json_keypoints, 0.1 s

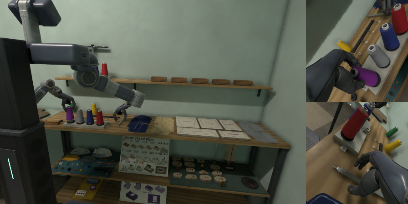R 511 -222 36, -1 1 -100, -6 100 1, 52, tips 15 13 125, 24 80 125, 6 80 125, -10 41 66, -21 39 59. L 411 146 128, 1 -1 -100, -88 48 -2, 32, tips 16 -21 124, 24 -68 125, 7 -68 125, -11 -43 56, -22 -42 51. Base. Camera -632 -634 522, 96 12 -27, 14 -99 3
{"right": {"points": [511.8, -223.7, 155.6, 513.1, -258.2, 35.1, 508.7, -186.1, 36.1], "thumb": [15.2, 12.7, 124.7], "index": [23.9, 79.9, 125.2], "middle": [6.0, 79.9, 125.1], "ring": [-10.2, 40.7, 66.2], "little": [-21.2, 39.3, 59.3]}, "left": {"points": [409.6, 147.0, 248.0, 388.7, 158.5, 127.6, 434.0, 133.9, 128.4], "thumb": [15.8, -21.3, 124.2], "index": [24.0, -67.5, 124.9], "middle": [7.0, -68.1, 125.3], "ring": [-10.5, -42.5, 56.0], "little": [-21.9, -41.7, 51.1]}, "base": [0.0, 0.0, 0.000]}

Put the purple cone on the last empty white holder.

{"right": {"points": [512.0, -223.6, 155.5, 513.3, -258.1, 35.0, 508.9, -185.9, 36.0], "thumb": [15.3, 12.2, 124.6], "index": [23.9, 80.4, 125.2], "middle": [6.0, 80.0, 125.1], "ring": [-10.3, 40.7, 65.8], "little": [-21.5, 39.3, 58.6]}, "left": {"points": [409.7, 146.2, 234.7, 395.3, 154.4, 114.4, 427.7, 136.8, 115.0], "thumb": [18.8, -55.2, 112.3], "index": [21.8, -52.7, 120.1], "middle": [5.8, -50.2, 118.4], "ring": [-10.6, -42.5, 55.8], "little": [-21.3, -41.2, 51.6]}}
